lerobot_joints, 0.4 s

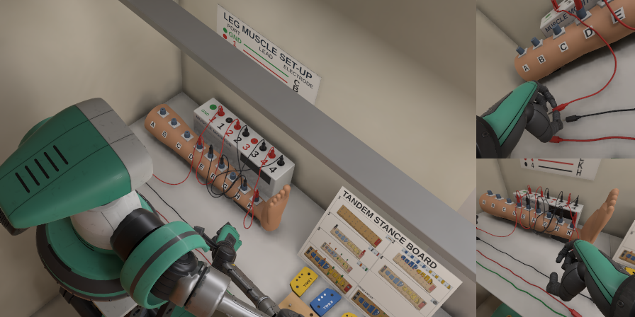R joints 57 68 -112 133 -9 -35 116, 278 -79 937, -7 50 -86, 99 14 0, 11, tips 17 28 106, 17 66 108, 6 44 74, -10 40 66, -22 39 60. L joints -35 13 13 122 9 -53 18, 304 334 866, 0 -3 -100, -95 -31 1, 0, tips 18 -35 106, 18 -57 108, 7 -44 64, -10 -41 57, -22 -41 52. Torso joints 417. Base. Camera -258 -614 2420, 44 38 -81, 71 -70 6
{"right_j1.pos": 57.2, "right_j2.pos": 68.0, "right_j3.pos": -111.6, "right_j4.pos": 132.9, "right_j5.pos": -8.7, "right_j6.pos": -35.2, "right_j7.pos": 115.8, "right_grip.pos": 12, "right_thumb_x.pos": 17.5, "right_thumb_y.pos": 28.3, "right_thumb_z.pos": 106.5, "right_index_x.pos": 17.5, "right_index_y.pos": 66.0, "right_index_z.pos": 107.6, "right_middle_x.pos": 6.4, "right_middle_y.pos": 43.6, "right_middle_z.pos": 74.3, "right_ring_x.pos": -9.9, "right_ring_y.pos": 40.3, "right_ring_z.pos": 65.7, "right_little_x.pos": -21.6, "right_little_y.pos": 39.0, "right_little_z.pos": 59.8, "left_j1.pos": -34.8, "left_j2.pos": 12.9, "left_j3.pos": 12.6, "left_j4.pos": 122.2, "left_j5.pos": 8.6, "left_j6.pos": -53.3, "left_j7.pos": 18.3, "left_grip.pos": 0, "left_thumb_x.pos": 17.7, "left_thumb_y.pos": -35.2, "left_thumb_z.pos": 106.3, "left_index_x.pos": 18.5, "left_index_y.pos": -56.8, "left_index_z.pos": 107.9, "left_middle_x.pos": 6.8, "left_middle_y.pos": -44.4, "left_middle_z.pos": 63.6, "left_ring_x.pos": -9.6, "left_ring_y.pos": -41.1, "left_ring_z.pos": 57.2, "left_little_x.pos": -21.5, "left_little_y.pos": -40.8, "left_little_z.pos": 51.8, "t1.pos": 417.4, "forward.pos": 0.0, "left.pos": 0.0, "turn_left.pos": 0.0}

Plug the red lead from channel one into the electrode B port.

{"right_j1.pos": 57.2, "right_j2.pos": 68.0, "right_j3.pos": -111.6, "right_j4.pos": 132.9, "right_j5.pos": -8.8, "right_j6.pos": -35.3, "right_j7.pos": 115.8, "right_grip.pos": 12, "right_thumb_x.pos": 17.5, "right_thumb_y.pos": 27.7, "right_thumb_z.pos": 106.5, "right_index_x.pos": 17.6, "right_index_y.pos": 66.3, "right_index_z.pos": 107.6, "right_middle_x.pos": 6.4, "right_middle_y.pos": 43.0, "right_middle_z.pos": 73.7, "right_ring_x.pos": -9.9, "right_ring_y.pos": 40.4, "right_ring_z.pos": 65.7, "right_little_x.pos": -21.4, "right_little_y.pos": 39.0, "right_little_z.pos": 59.9, "left_j1.pos": -28.3, "left_j2.pos": 14.6, "left_j3.pos": 8.4, "left_j4.pos": 127.2, "left_j5.pos": 19.0, "left_j6.pos": -63.8, "left_j7.pos": 17.3, "left_grip.pos": 0, "left_thumb_x.pos": 17.8, "left_thumb_y.pos": -40.7, "left_thumb_z.pos": 103.9, "left_index_x.pos": 19.5, "left_index_y.pos": -50.8, "left_index_z.pos": 104.7, "left_middle_x.pos": 6.8, "left_middle_y.pos": -45.1, "left_middle_z.pos": 62.8, "left_ring_x.pos": -10.4, "left_ring_y.pos": -41.8, "left_ring_z.pos": 56.7, "left_little_x.pos": -21.6, "left_little_y.pos": -42.2, "left_little_z.pos": 50.6, "t1.pos": 417.4, "forward.pos": 0.0, "left.pos": 0.1, "turn_left.pos": 0.0}
